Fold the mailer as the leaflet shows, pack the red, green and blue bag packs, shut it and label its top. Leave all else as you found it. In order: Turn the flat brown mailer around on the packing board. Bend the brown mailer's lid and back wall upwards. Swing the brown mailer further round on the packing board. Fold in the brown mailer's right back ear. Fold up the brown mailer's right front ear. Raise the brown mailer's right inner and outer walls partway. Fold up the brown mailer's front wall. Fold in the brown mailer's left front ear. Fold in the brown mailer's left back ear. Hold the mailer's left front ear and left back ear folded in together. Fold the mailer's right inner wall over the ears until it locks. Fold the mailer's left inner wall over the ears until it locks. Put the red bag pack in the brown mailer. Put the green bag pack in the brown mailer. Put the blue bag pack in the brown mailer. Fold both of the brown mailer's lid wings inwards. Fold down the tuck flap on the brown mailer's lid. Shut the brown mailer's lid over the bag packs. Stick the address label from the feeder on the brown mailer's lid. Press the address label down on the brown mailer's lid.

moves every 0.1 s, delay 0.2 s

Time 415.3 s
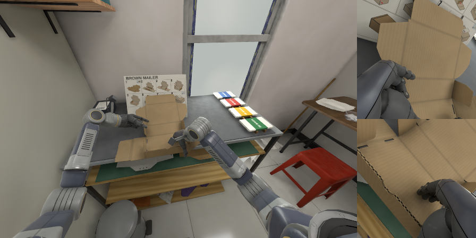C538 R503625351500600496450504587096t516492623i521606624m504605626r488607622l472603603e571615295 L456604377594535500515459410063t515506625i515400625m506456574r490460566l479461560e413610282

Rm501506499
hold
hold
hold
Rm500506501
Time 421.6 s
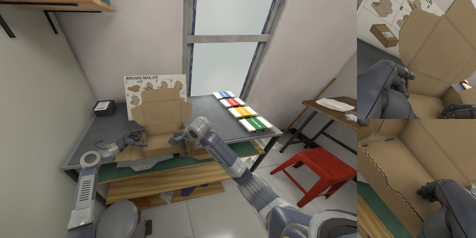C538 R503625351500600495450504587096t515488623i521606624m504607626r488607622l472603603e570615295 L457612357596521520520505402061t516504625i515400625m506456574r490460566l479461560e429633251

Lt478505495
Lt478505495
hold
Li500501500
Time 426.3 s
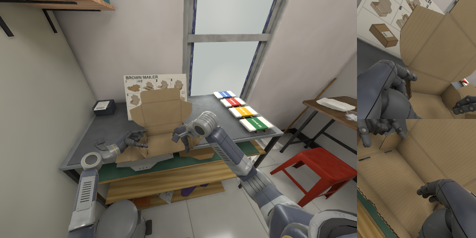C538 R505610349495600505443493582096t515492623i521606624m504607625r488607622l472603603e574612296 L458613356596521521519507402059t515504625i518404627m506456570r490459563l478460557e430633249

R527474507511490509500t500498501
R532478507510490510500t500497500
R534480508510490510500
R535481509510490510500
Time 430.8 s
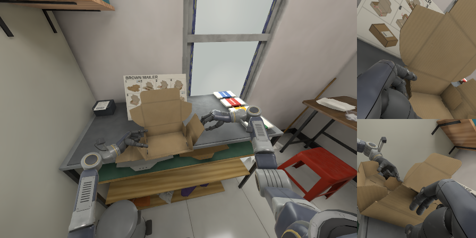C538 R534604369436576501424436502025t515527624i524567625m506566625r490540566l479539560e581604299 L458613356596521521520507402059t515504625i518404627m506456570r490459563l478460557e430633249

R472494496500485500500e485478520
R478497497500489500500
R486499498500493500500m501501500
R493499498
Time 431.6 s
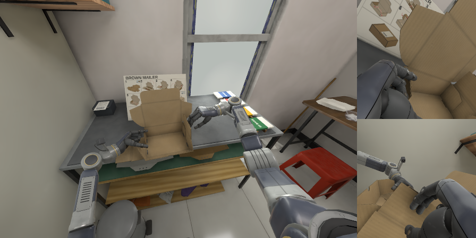C538 R521601367437576486426435482026t515526624i523568625m507568625r490540566l479539560e574595309 L458613356596521521520507402059t515504625i518404627m506456570r490459563l478460557e430633249

R514501502499507500500t500487500i500512500m499515500 L501498501490499498500t500486502i498512502r500500499l501500499
R523503502500512500500t500480500i500520500m499523500 L501494502485497497500t500474501i498524501m500500498r500500497l501500498
R528504502500515500500t500475500i500524500m499529499 L501492504482497496500t501469500i499529500m500500497
R525504501500513500500t500475499i500523500m499529498 L500492507485499498500t501478498i500522498r500500497l500500498
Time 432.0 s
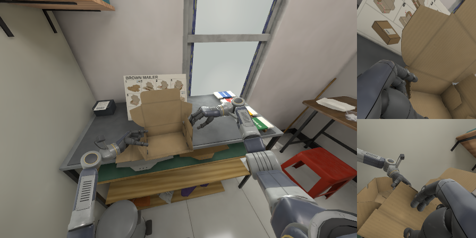C538 R527602368436576492424436490051t515515625i524579626m506582625r490540566l479539560e578598305 L458612356596521520522495403040t515491627i517415629m506456570r490459562l479460556e429633250

R512502500500507500500t500481498i500516499m500517499 Lt499514498i498485498m501500500r499500500l501500500
Rm500505500 L499499502498500500500t499519498i498478497m500500507r500501505l500501505
Ri500505498m501499501 Li498476495l500501505
L499500499500500500500i497484495m500500503r500500504
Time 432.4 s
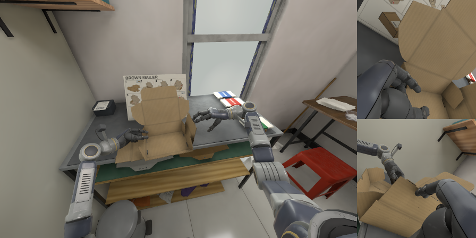C538 R533603369435576500424435500096t515489623i523601626m506608624r490540566l479539560e581603300 L458609359596522518523482404032t515486626i517423627m507456570r490460561l479460556e425630255

R500500500 Li496487496m500500503r500500502
Ri501506498
Ri501504498 Li496493499
Li496495500
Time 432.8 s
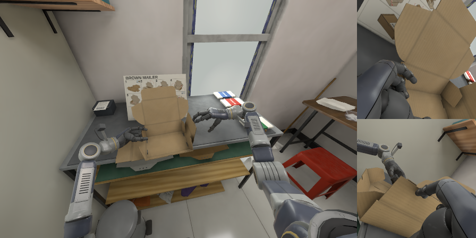C538 R533603369435576499424435500096t515488623i523603625m507607625r490540566l479539560e581602301 L458608359596522519523483404043t515492624i517411623m506456575r490460566l479461559e425630255

Ri500501500 Li495497501
Li495499501
R502500499500502500500 L499504502497500499500i495500500m500500499
R510502500500506500500i500502499 L497505509492500499500i496502500
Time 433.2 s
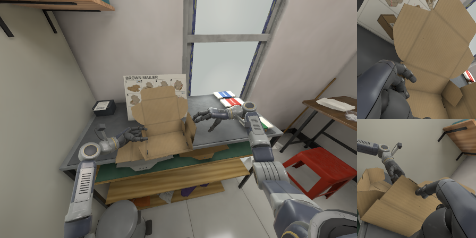C538 R533603369435576499424435499096t515488623i524605625m507607625r490540566l479539560e581602301 L458608359596522519523483404044t515492624i516408625m506457576r490460566l479461559e425630255

R519504500500510500500i500501500 L495506517487500500500i496502500
R526505497500512501500 L494508524485501502500i495501500
R528505491501513504500 L495506527486502503500
R526503481502512507500 L497499523489503504500i494498499
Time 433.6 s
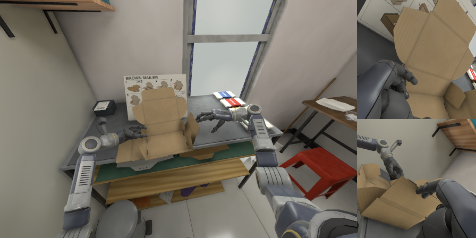C538 R541604369435576508425435509096t515488623i524606624m507607625r490540566l479539560e584607296 L456607366595526515523472407041t515492624i516415626m506457574r490460566l479461559e419625264

R522500472502511510500 L500491515495504505500
R514494467502509511500 L503488504502507507500i496499499
R505489466503507510500 L506488496506511510500i500500499
R493484470503505509500e488519474 L506492493507512512500i502501500
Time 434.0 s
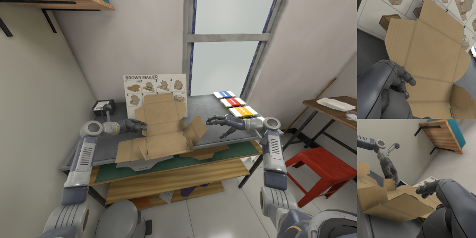C538 R550604358428566522437425519096t515488623i524606624m507607625r490540566l479539560e583620279 L456605372593535507519468407042t515492624i512413625m506456575r490460566l479461559e415617274

R484481474502503508500 L507494493507512513500i503501500
R480479476502501507500 L507495493507512513500
R479480478502501506500 L508496493508513513500
R476483479502501506500 L508496492508513513500
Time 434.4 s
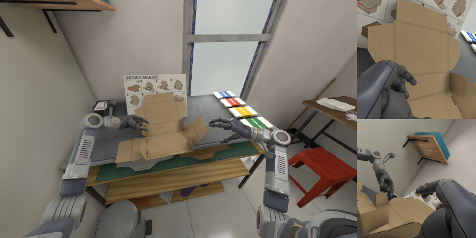C538 R544596347423556529447417520096t515488623i524606624m507607625r490540566l479539560e577628269 L459603369585552495506480402041t515492624i515414625m506456575r490460566l479461559e413612278

R472487481502501505500 L508496492507512513500
R468494486501500503500 L508497492507512513500
R465500491 L508498493507512512500e495489507
R464503494500500501500 L509500494507511513500
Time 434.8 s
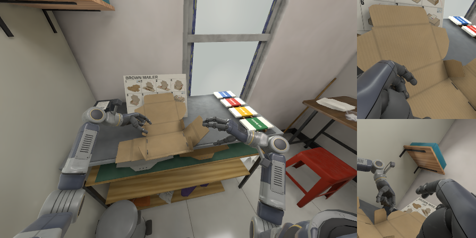C538 R530590339419550531453414518096t515488623i524606624m507607625r490540566l479539560e570632263 L462602365569571486488493401041t515492624i515414625m506456575r490460566l479461559e411608281

R463503495 L508500494508511513500
R464504495 L509501494508511513500
R466504494 L509504495507511514500
R474503495 L509507496507511514500
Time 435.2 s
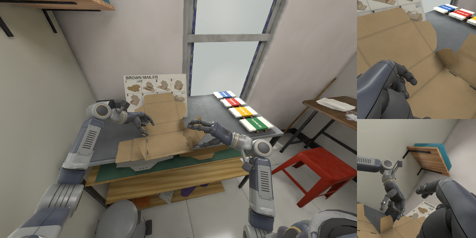C538 R514592338419550531454413518096t515488623i524606624m507607625r490540566l479539560e564634259 L465603363551585485472500404041t515492624i515414625m506456575r490460566l479461559e410604284

R482502497 L510509496507510514500
R492501498 L510511497507509515500
L510512497507510515500
L510513497507510515500
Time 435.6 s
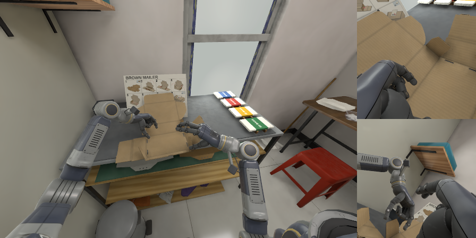C538 R508593337419550531454413518096t515488623i524606624m507607625r490540566l479539560e561635257 L468608362532594488459502409041t515492624i515414625m506456575r490460566l479461559e411602286

L510514498508509515500
L509516498508509515500
L508519498507508513500e501500500
L506522498504506508500
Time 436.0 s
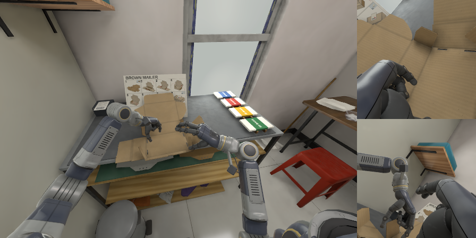C538 R508593337419550531454413518096t515488623i524606624m507607625r490540566l479539560e561635257 L471616362506600497445501417041t515492624i515414625m506456575r490460566l479461559e412601287

L502523498502503503500
L500523498
L500520499
L500516499
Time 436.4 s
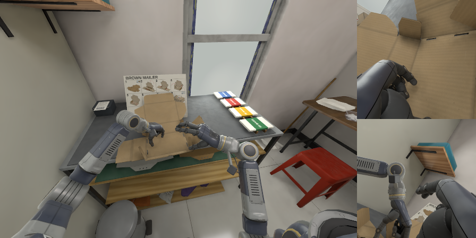C538 R508593337419550531454413518096t515488623i524606624m507607625r490540566l479539560e561635257 L472625361501600500441500419041t515492624i515414625m506456575r490460566l479461559e413605285

L500515499499500501500
R499501501 L500516499
Li500500501
hold
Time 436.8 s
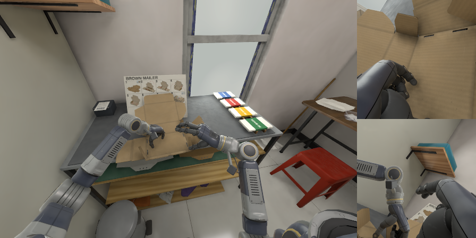C538 R508593337419550531454413518096t515488623i524606624m507607625r490540566l479539560e561635258 L472626363500600500441500419043t515494624i515415625m506456575r490460566l479461559e413606286

Lt500497501
hold
Lt500496500
R500499502 Li500498500
Lt500496500
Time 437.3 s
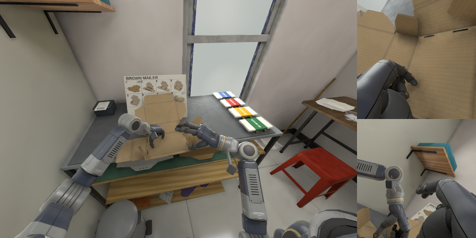C538 R508593337419550531454413518096t515488623i524606624m507607625r490540566l479539560e561635258 L472626363500600500441501419043t515494624i515416625m506456575r490460566l479461559e413606286

R500500502 Lt500495500
hold
hold
R500500501 Lt501494501
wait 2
Ri499500500m499500500r500499504
Ri498500500r499501523l501497511 Lt501494501
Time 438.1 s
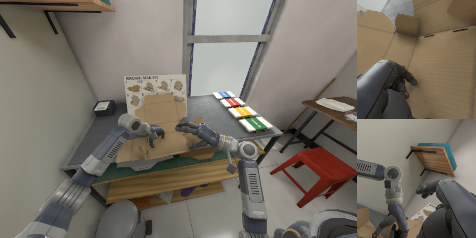C538 R508593338419550531454413518096t515488623i524606624m507607625r490540566l479539560e561635259 L472626363500600500441501419043t515493624i515415625m506456575r490460566l479461559e413606286

Rm498500500r497525549l499507535 Lt501493501i501498501
Ri498500500r495558550l495537547
Rr499559530l490564530 L499516498
Rr500542506l494553508 Lt500493500i500498500
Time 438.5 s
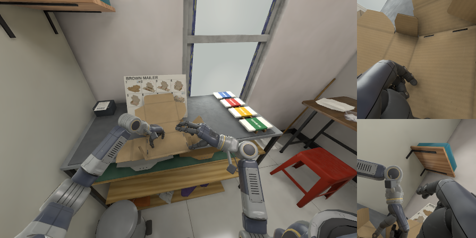C538 R508593338419550531454413518096t515488623i521606624m505607625r486577622l476559605e561635259 L472626363500600500441501419042t515493625i515415626m506456575r490460566l479461559e413606286

Rr502517498l499528495
Rr500508499l501509496 Lt501494500
R499503502500501500500l500504498
R499509503500504499500l500503498 Lt502494500
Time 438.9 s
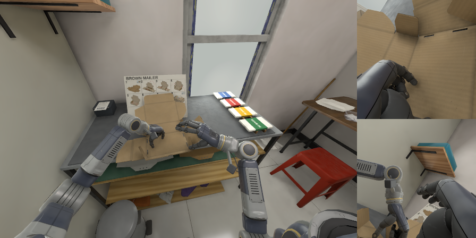C538 R508593338419550531454413518096t515488623i521606624m505607625r488605622l472601604e561635259 L472626363500600500441500419042t515492625i515414626m506456575r490460566l479461559e413606286

R499518501500507499500
R501528496500508500500
R501532498500508500500 Lt503493500
R498527511499510500500 Li500499500
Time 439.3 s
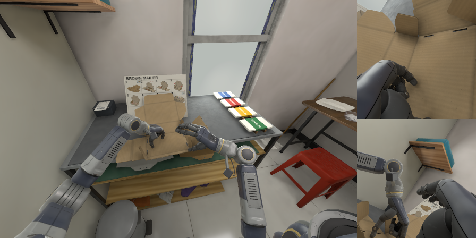C538 R508600338422550538455413522096t515488623i521606624m505607625r487607622l473601604e556636251 L472626363500600500441501419042t515492624i515414626m506456575r490460566l479461559e413606286

R495519521497511497500
R494510521494510492500
R494502519492510489500 Lt503494500
R494498517491510488500 Li499500500
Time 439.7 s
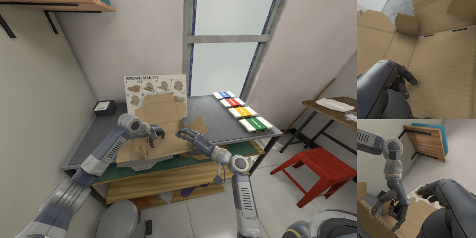C538 R507609344432556547454417533096t515488623i521606624m505607625r487607622l473601604e554637247 L472626363500600500441501419042t516492624i515414625m506456575r490460566l479461559e413606286

R494497515490509487500
R494498513489508487500e516496531
R495501512489507488500 Li500501500
R497505510488507488500
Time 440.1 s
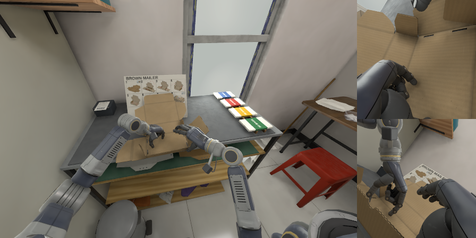C538 R505609351453576544445435553096t515486622i521606624m505607625r487607622l473601604e560635258 L472626363500600501441501419042t515492624i515414625m506456575r490460566l479461559e413606286

R497507507486506489500t499502501
R498509505486505489500t499503501 L500515499499499500500
R498510505486504489500 Lt503493501
R497510505486504489500t499504501 Lt503492501
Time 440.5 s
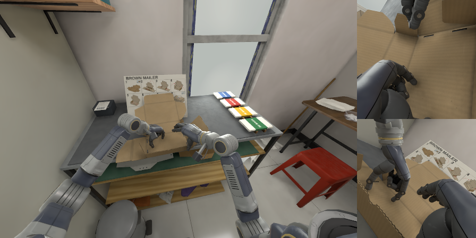C538 R504612353468589532441455567096t515486622i521606624m505607625r487607622l473602604e563631272 L472626363500600500441501419042t515493624i515414625m506456575r490460566l479461559e413606286

R497510505485504489500 Li499501501
R497511505485504489500
R497511505486504489500
R497511505486504489500 Lt504491500
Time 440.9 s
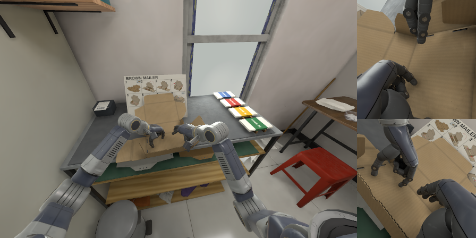C538 R504616354485598513440481578096t515488623i521606624m505607625r487607622l473602604e564624286 L472626363500600501441501419042t515493624i515415626m506456575r490460566l479461559e413606286

R497513505487504490500
R497516505489503492500t500504500
R498517504491502494500t501504501
R499517503t501504501
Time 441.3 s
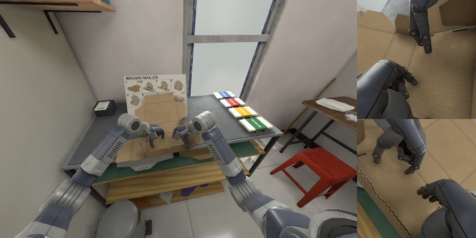C538 R504622355501600492445507583096t515488622i521606624m505607625r487607622l473602603e561618295 L472626363501600501441501419042t515492624i515414626m506456575r490460566l479461559e413606286

R500516502t501505502 L500516499t504491500
R500515501500500500500t500506502 Li500501499
R501515500t499504501m499500501
hold
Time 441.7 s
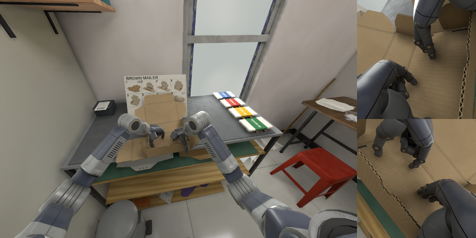C538 R503625356502600492445508583096t516491624i521606624m505606624r487607622l473602603e561618295 L472626363500600501441501419041t515491624i515413626m506456575r490460566l479461559e413606286

R501513501t499500499l499502499 Li500503500
Rm499500502
Li500504501
Rt499502500m499501502
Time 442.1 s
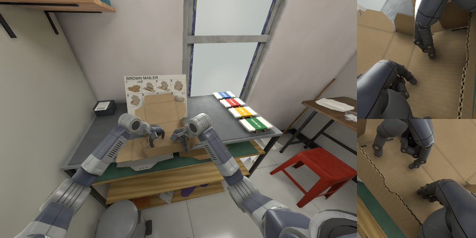C538 R503625356501600494445506583096t516491623i521606624m504606624r487607622l472604603e561619294 L472626363500600500441500419041t515491624i515413625m506456575r490460566l479461559e413606287

Rt499502501
Rm499501502 Li500504500
Rm499502502 Li500505500
hold
Rm499502502
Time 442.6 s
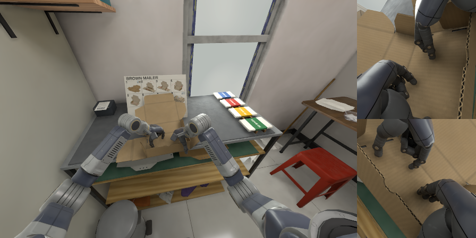C538 R503625356501600495445505583096t515492623i521606624m504606625r487607622l472604602e561619294 L472626363500600500441500419041t515491624i515413625m506456575r490460566l479461559e413606287

Rt500501500
Li500506501
hold
Rm499503501
hold
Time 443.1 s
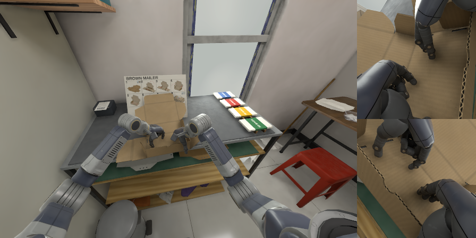C538 R503625356501600495445505583096t516492623i521606624m504605626r487607622l472604602e561620294 L472626363500600501441501419041t515491624i515414626m506456575r490460566l479461559e413606287

Li501506500
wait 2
Rm499504501 Li501507500
hold
Lt504491501
hold
Rm499504500 Li501507499
Rt500501500 Li500507499
Rm499505500
Lt504492500i500503500
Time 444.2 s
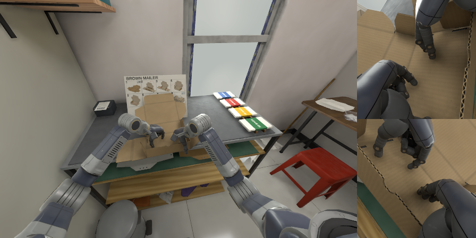C538 R503625356501600495445505583096t516492623i521606624m504606625r487607622l472604602e561620294 L472626363500600500441500419039t515491625i515418625m506456575r490460566l479461559e413606287

Li500501501
Lt504493500
Li500500501
Li500499501
Li500498500
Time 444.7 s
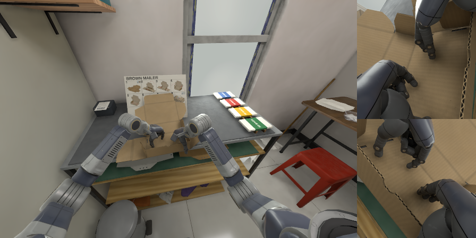C538 R503625356501600495445505584096t516492623i521606624m504606625r487607622l472604602e561620294 L472626363500600500441500419038t515491625i515418625m506456575r490460566l479461559e413606287

Lt504494500
Li500497500
Lt504495500i500497500
Rm498505501 Li500496500
Li500495500
Lt504496500
Rm499505500 Li500494500
hold
Lt503497500i499493500
hold
Lt503497501i499492500
Rt499501501
